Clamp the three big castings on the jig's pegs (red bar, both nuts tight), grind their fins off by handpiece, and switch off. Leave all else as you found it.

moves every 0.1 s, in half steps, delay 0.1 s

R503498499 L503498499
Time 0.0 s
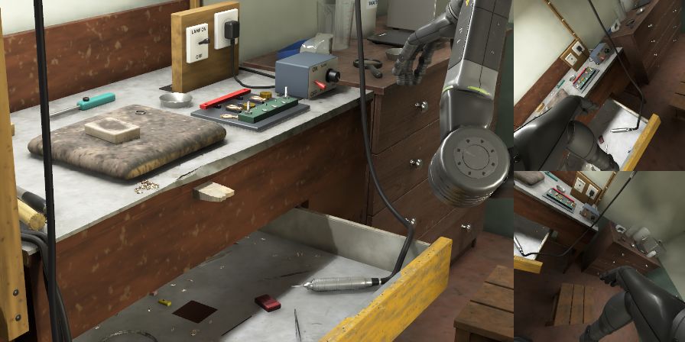C521 R671589628500600499447501585096t515488623i521606624m504606625r487607622l472604602e741560659 L581593599500600500554500416096t515512623i521394624m504394625r487393622l472396602e579602528

B502501502
B508503507
B517506514
B526510521
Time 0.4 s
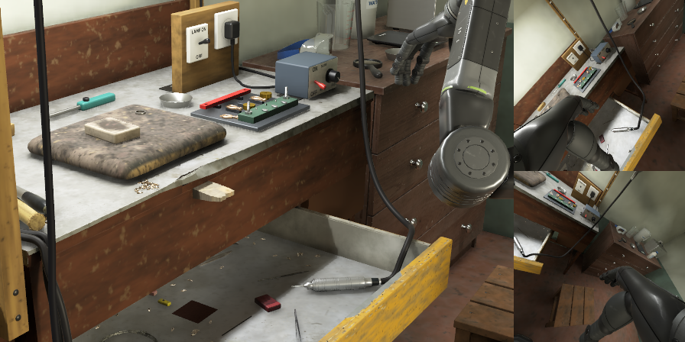C521 R669588628500600499446500584096t515488623i521606624m504606625r487607622l472604602e739560660 L579593598500600500555500416096t515512623i521394624m504394625r487393622l472396602e578602528

B534513527
B541516533
B546519538
B552522543
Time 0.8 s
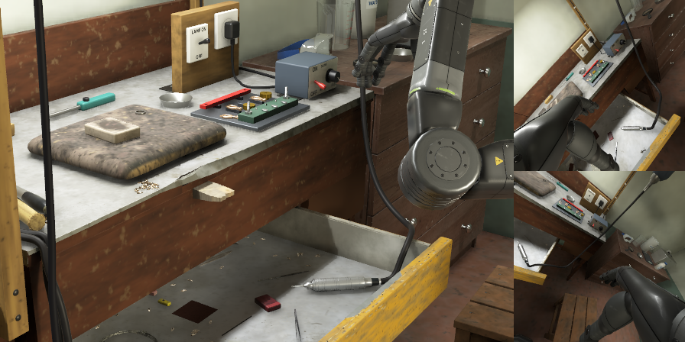C521 R648589634500600499438501579096t515488623i521606624m504606625r487607622l472604602e718560670 L561593596500600500562500422096t515512623i521394624m504394625r487393622l472396602e568603526

B556523546
L500498500 B559524548
B560525550
B562526552
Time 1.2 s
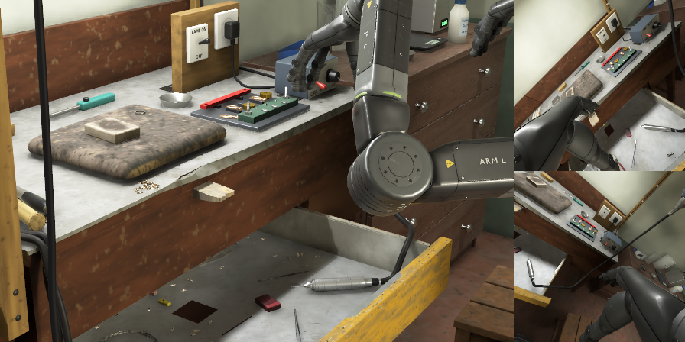C521 R614589639500600499428501569096t515488623i521606624m504606625r487607622l472604602e680560683 L533593588500600500572500431096t515512623i521394624m504394625r487393622l472396602e550603520

B561526551
B560525549
B558524547
B553522544
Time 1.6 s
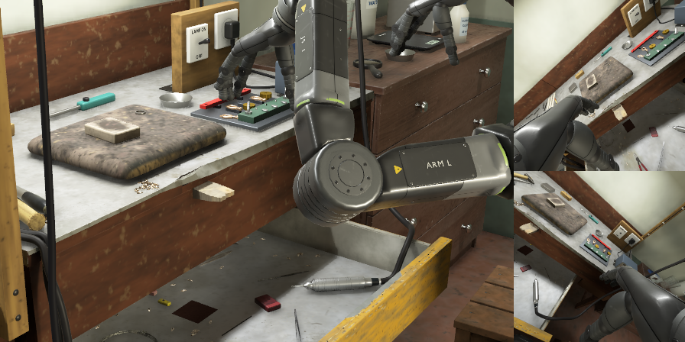C521 R577589638500600499418501558096t515488623i521606624m504606625r487607622l472604602e635560692 L505593576500600500582500443096t515512623i521394624m504394625r487393622l472396602e532602511

B548520540
B543518536
B536514530
B529511523
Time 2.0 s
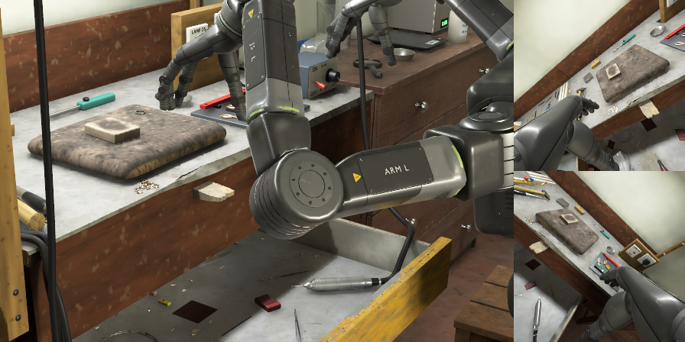C521 R549589633501600499412501548096t515488623i521606624m504606625r487607622l472604602e599560694 L485593563500600500588500453096t515512623i521394624m504394625r487393622l472396602e519602501

B521508517
B512505510
hold
hold
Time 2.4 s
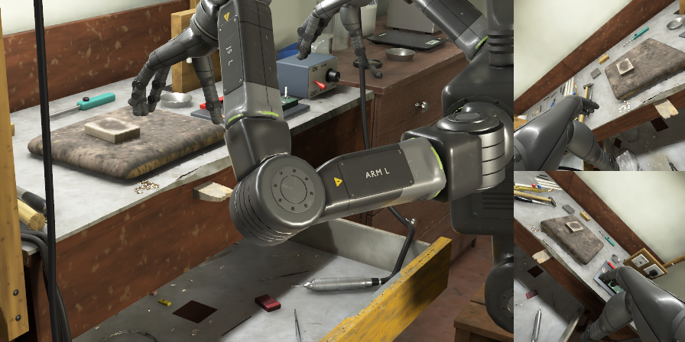C521 R539589630501600499410501544096t515488623i521606624m504606625r487607622l472604602e583560693 L477593558501600500590499457096t515512623i521394624m504394625r487393622l472396602e513602497

hold
hold
hold
hold
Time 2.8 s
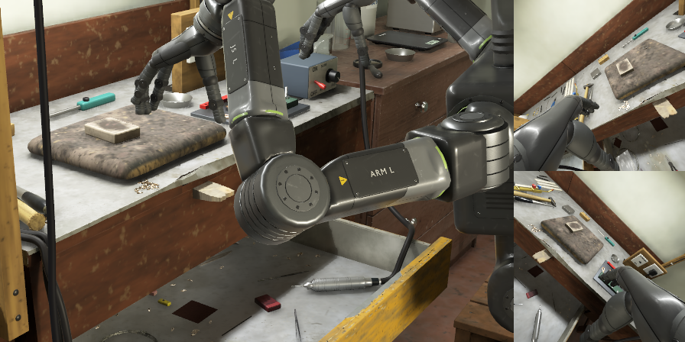C521 R540588631500600499410501544096t515488623i521606624m504606625r487607622l472604602e583560693 L478593558500600500590500457096t515512623i521394624m504394625r487393622l472396602e513602497

hold
hold
hold
hold
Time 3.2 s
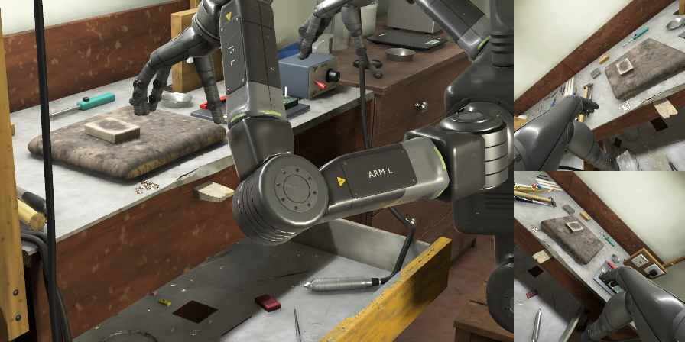C521 R539589630500600499410501544096t515488623i521606624m504606625r487607622l472604602e583560693 L478593558500600500590500457096t515512623i521394624m504394625r487393622l472396602e513602497

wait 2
Ri499500500m500490500r500497501
Ri497500500m500466493r500476499l501488505
Ri495500500m501446471r501442481l504457504
Ri495500500m502452457r502441455l507438480
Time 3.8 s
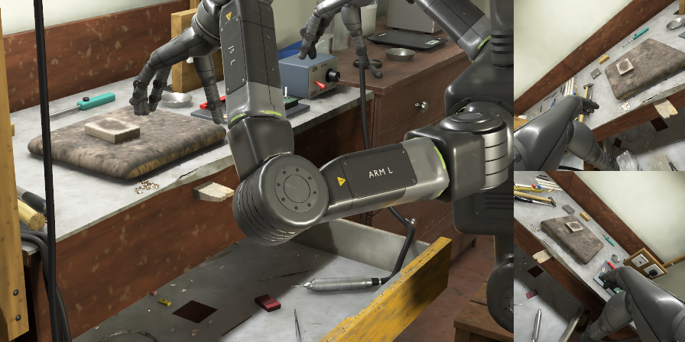C521 R539589630500600499410501544090t515488623i519606624m504581621r487589622l473596606e583560693 L478593558500600500590500457096t515512623i521394624m504394625r487393622l472396602e513602497

Rm501475463r502464451l505452456
Rr501490469l502480458
Rm501498493l500499477
Rm501500495l501500495
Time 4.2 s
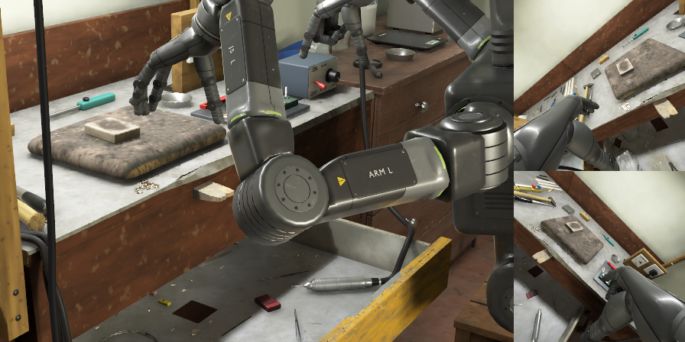C521 R539589630500600499410501544072t515488623i515605624m506544579r489539571l478538565e583560693 L478593558500600500590500457096t515512623i521394624m504394625r487393622l472396602e513602497

Rr501500498l501500498
Rr501500498l501500498
hold
Rr500500498
hold
Rr500501499
Rr500501499
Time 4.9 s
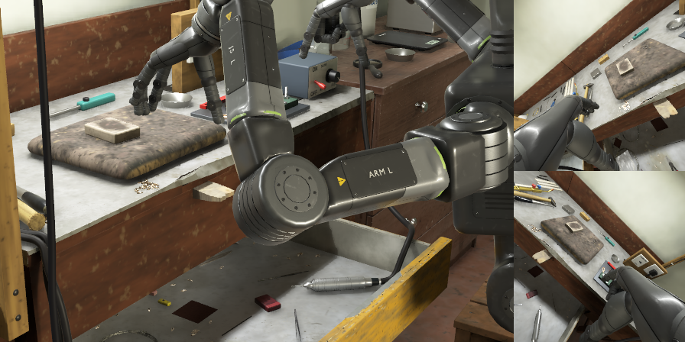C521 R539589630500600499410501544072t515488623i515605624m507544575r490540567l479539560e583560693 L478593558500600500590500457096t515512623i521394624m504394625r487393622l472396602e513602497

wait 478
R477514528500478500500t500502501i500494502e525516533 L499506546500520500500t500499500i500501500m500502500r500502500l500501501e494492510
R448530558500454500500t500507502i500487502e538550563 L497516590500538500500t500493501i500507501m500507500r500507500l500505503e486484524
R432542583500440500500t500512501i500484498e539582577 L493524621500548500500t500488501i500512501m500512500r500512500l500508504e474492545
R427544587499436502500t500513501i500489496e528598569 L492524622500550500500t500485501i500514501m500512500r500512500l501508504
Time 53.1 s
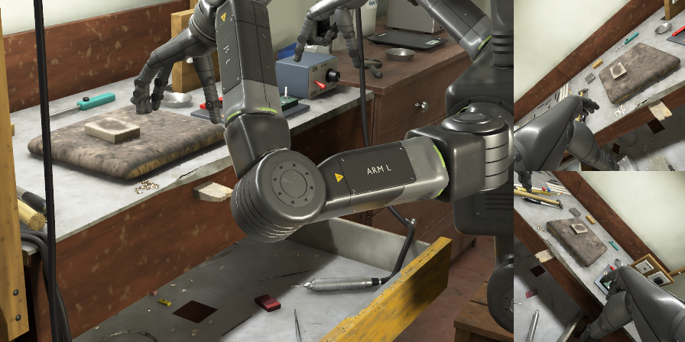C521 R535591635501600500405501531066t515490624i515599626m507544575r490540567l479539560e587563699 L477595565501600500584499446096t515509624i521397625m504397625r487396622l472397603e512601499

R426544582499434502500i500491488e519604555 L491524617502550501500t500487500i500512500m500512500r500512500l501508504
R425544579499434502500i501489485e514596540 L493522613502550501500t500488500i500511500m500512500r500512500l500508503
R427546580499434502500t500502497i501490488e508578526 L496524613502550501500t500487500i500511500m500512500r500512500l500509502
R427542583501436503500t500505492i501490494e498566512 L495522614502550501500t500488500i500511500m500512500r500512500l500512501
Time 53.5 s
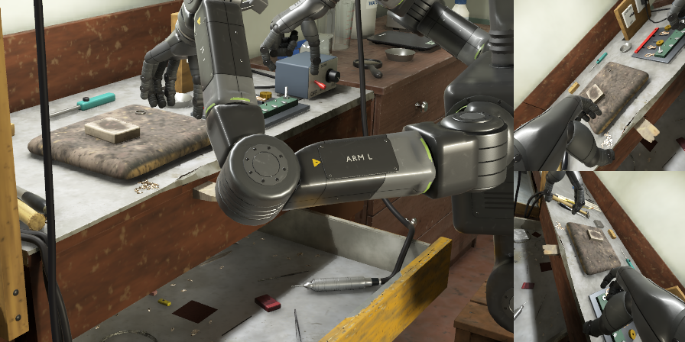C521 R520600651501600499401501487044t515504625i515580614m507544575r490540567l479539560e590582710 L475600589501600499561499421064t515492624i521414626m504413625r488413622l472409608e505602513

R427544583501436503500t500510484i501491498e482554499 L494522616502548501500t500496500i500502500m500501500r500505500l500508500
R427544580499434502500t501510484i501494499 L492522615502548501500t501483497i500509499m500504499r500505500l500507500
R427542580501434503500t501510489i501495500 L493520613502548501500t500499500i500503500m500504500l500501500
R432540574501438503500t501510496 L494522607502548501500t500492499i500507499m500505500l500502500
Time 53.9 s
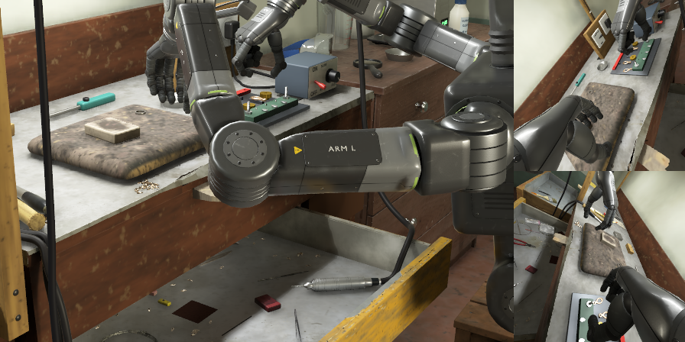C521 R504609668501600499416501445027t516514611i517569607m507544575r490540567l479539560e587593710 L473605612501600500531499405042t515480624i521424625m504421625r488423622l472421609e501603532

R448538558501450503500t501511499 L494522607501548503500t499506501i500499500
R464538539502464501500t500503499i500495498m500500499r500500499l500501499 L493522609501548503500i500498500
R483536522502480501500t500497500i499500500l500501500 L495520601502544501500l500501500
R492536509t500501500 L495516589502538501500
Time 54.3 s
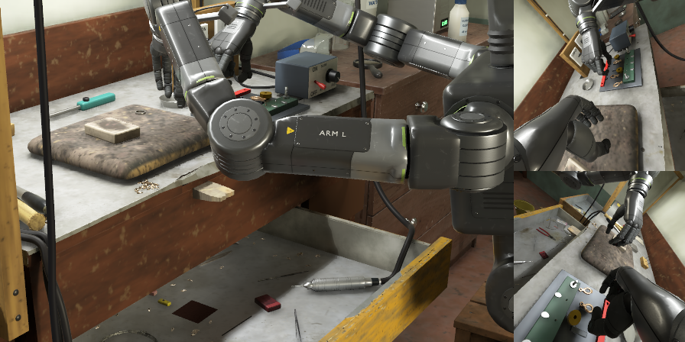C521 R493618680501600499440500420014t517525606i518565607m507544575r490540566l479539559e576597702 L471610634500600499498499400037t515479624i521427625m504426625r488425622l472422609e501601554

R498534503i500502501 L497514574502532501500
R499520502t501504500i500501500 L499508546501520503500
Rt501506498i501493497m500500499r500501499l500500499
R502498497t500501500i500501500m499500500r499500500l500499500
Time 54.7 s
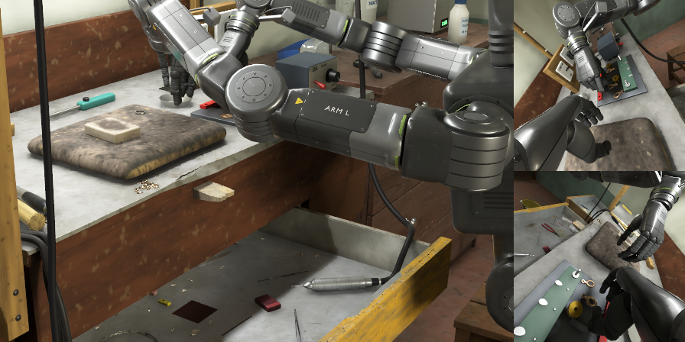C521 R492625682500600499443500418014t517526607i518566608m507544574r490540566l479540560e575600701 L470613650501600500476500403040t515480624i521426625m504426625r488425622l472423609e508593574

Ri500502501r500500501
Rm500500501r500500501
hold
hold
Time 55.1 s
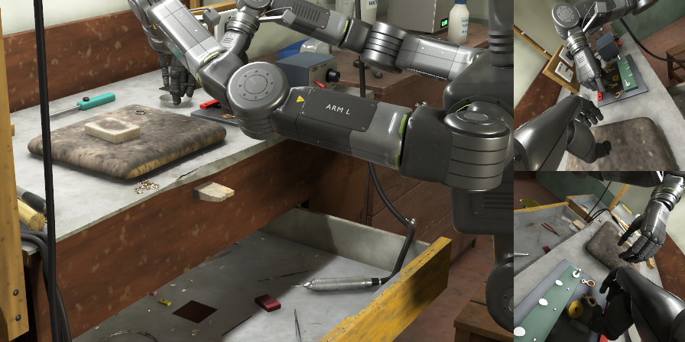C521 R492625681500600500443500418013t517527606i518566608m506544574r490540566l479539560e575600702 L469613650500600500475500403040t515480624i521426625m504426625r488425622l472423609e508593574

R504496498 L505496496
hold
hold
hold
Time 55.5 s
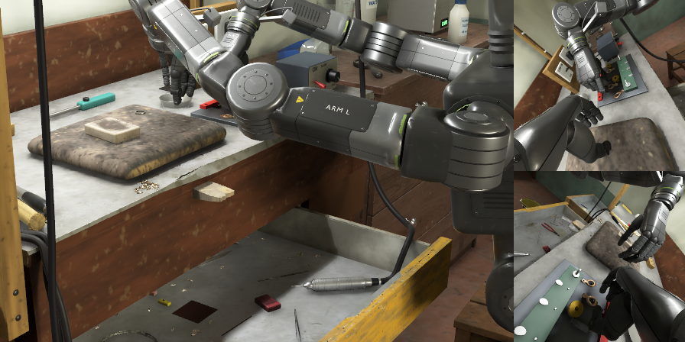C521 R492624682500600500443500418013t517527606i518567608m506544574r490540566l479539560e576600702 L470613650500600500475500403040t515480624i521426625m504426625r488425622l472423609e508594573

R503510495502498501500
R505522491
R507526492500498500500
R505520496
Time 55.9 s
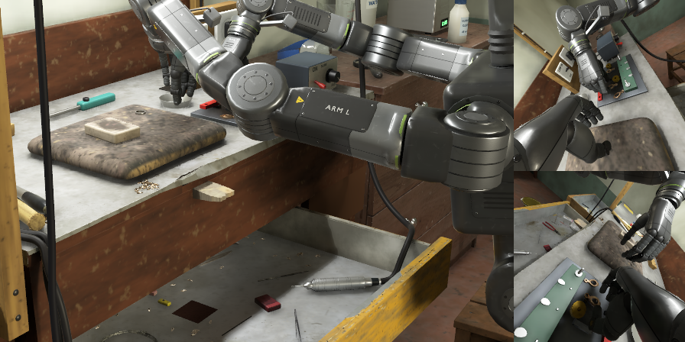C521 R492627681500600500444500417013t517527606i518567608m506544574r490540566l479539560e576601702 L470613650500600500475500403040t515480624i521426625m504426625r488425622l472423609e508594573

R504512498
hold
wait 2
Rt500505500i500495500
hold
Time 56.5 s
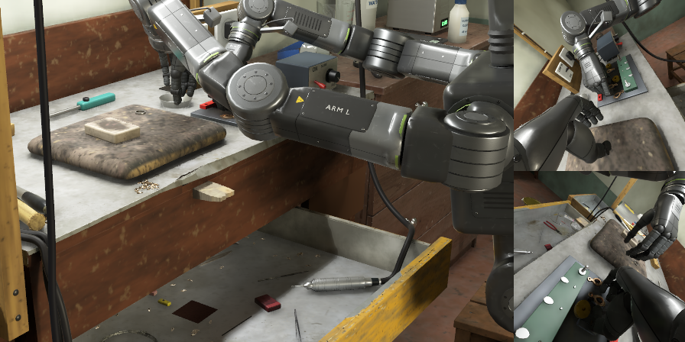C521 R492630681500600500444500417013t517527606i518567608m506544574r490540566l479539560e577604703 L470613650500600500475500403040t515480624i521426625m504426625r488425622l472423609e508594573

Ri500495500
Ri501495500
Rt501501500i501495500
Rt500498499i500499499
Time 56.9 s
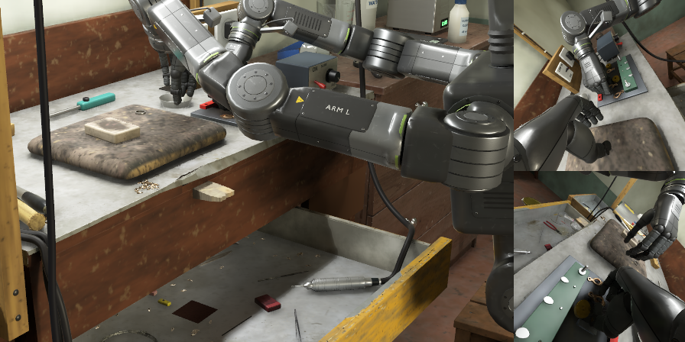C521 R492630681500600500444500417006t517532607i518561608m506544574r490540566l479539560e577603703 L470613650500600500475500403040t515480624i521426625m504426625r488425622l472423609e508594573

Rt500501498i500498498m500500499r500500498l500501499
Rt500503498i500498498m500500497r500500497l501500497
Rt501504498i501496498r500500497l501500497
Rt501504499i501495498m500500497r500500497l501500497
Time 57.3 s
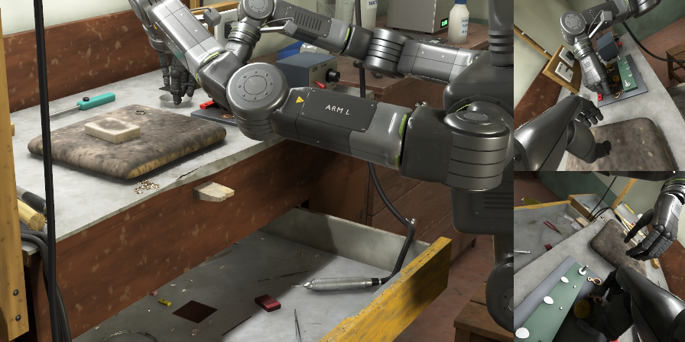C521 R492630681500600500444500417005t517532606i518560608m506544572r490540564l479539558e577603703 L470613650500600500475500403040t515480624i521426625m504426625r488425622l472423609e508594573

Ri501494498m500500497r500500497l501500497
Rt500503498m500500497r500500497
Rm500500497r500500497l500500498
R501496498
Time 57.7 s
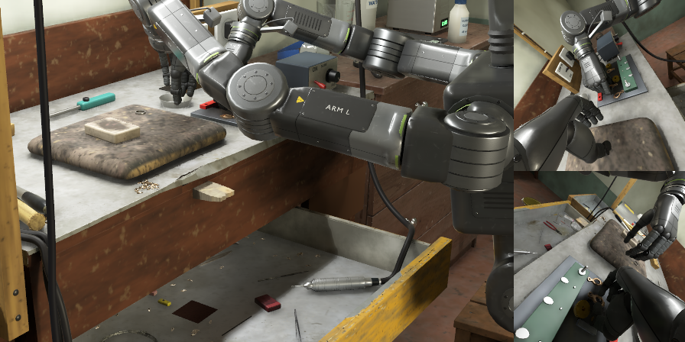C521 R492630681500600500444500417005t518532607i518560608m507544569r491540561l480539555e577603703 L470613650500600500475500403040t515480624i521426625m504426625r488425622l472423609e508594573

R501488498m500500497r500501497l500501498e498486496
R502474497
R502454497m500500497
R505444496500504500500r499501499l500501499
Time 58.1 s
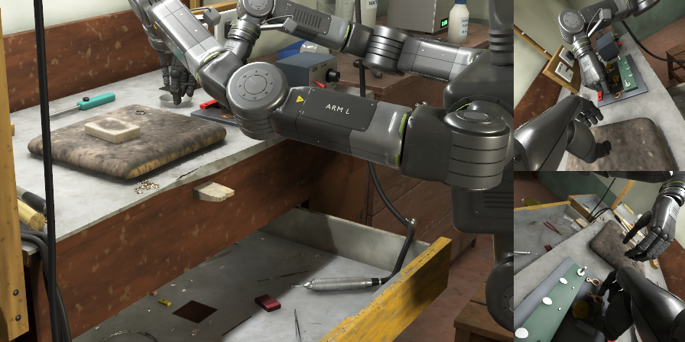C521 R492628681500600500444500417005t518532607i518560608m507544566r491541558l479540552e577601703 L470613650500600500475500403040t515480624i521426625m504426625r488425622l472423609e508593573

R508450493502524501500
R514466492502550501500m500501499r499501499
R518482492500576500500
R519490490500594500500m500501499r500502499l500501499
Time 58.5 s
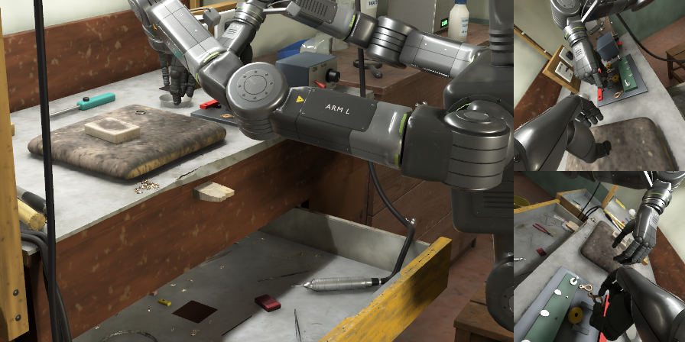C521 R493619680500600501431500427005t518532607i518560608m507544564r490541557l479541552e580598705 L470613649500600500475500403040t515480624i521426625m504426625r488425622l472423609e508593573

R519494488500602500500e548478530
R520496486499604502500
R521496484499608502500
R521498484499610502500
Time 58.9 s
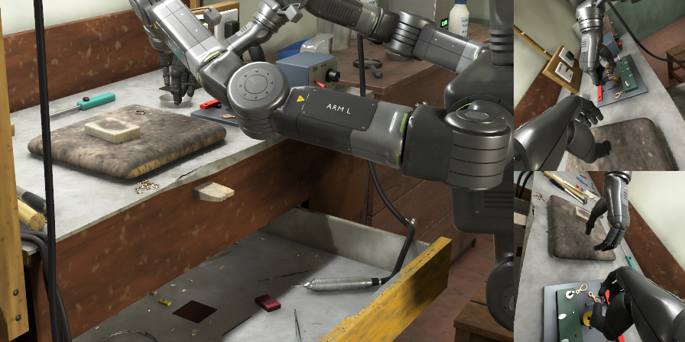C521 R497618678501600501401501485006t518532607i518560608m507545563r490543556l478542551e589594711 L470613650500600500475500403040t515480624i521426625m504426625r488425622l472423609e508593573

R520496486500610500500
R521498487500610500500e449464460
R522496485500612500500e444460452
R522496485500612500500e445432439
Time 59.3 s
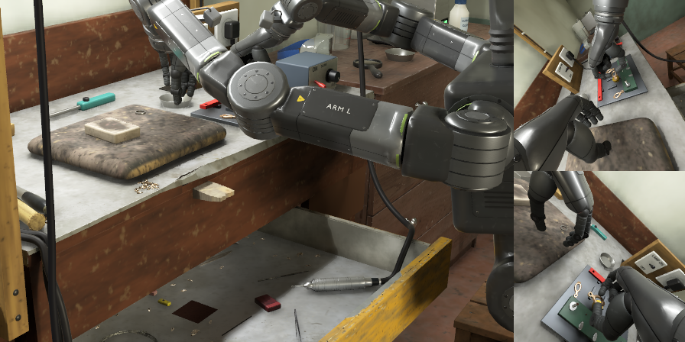C521 R501618676500600500417500556006t518532607i518560608m507545563r490543556l478542551e584588707 L470613650500600500475500403040t515480624i521426625m504426625r488425622l472423609e508593573

R522498485501610498500e449412427
R523496488501612498500e456402415 Le502498504
R523498488501612498500e460412408
R519496490501610498500e463424403
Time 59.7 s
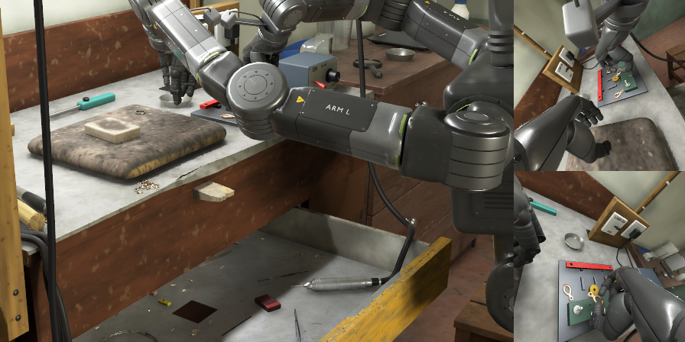C521 R505619673500600500478500598006t518532607i518560608m507545563r490543556l478542551e575573695 L470613649500600500475500403040t515480624i521426625m504426625r488425622l472423609e508594573

R519500490501602498500e464450410
R517504491500592500500e468468422
R513520494500560500500e478490453
R510536494e483512486
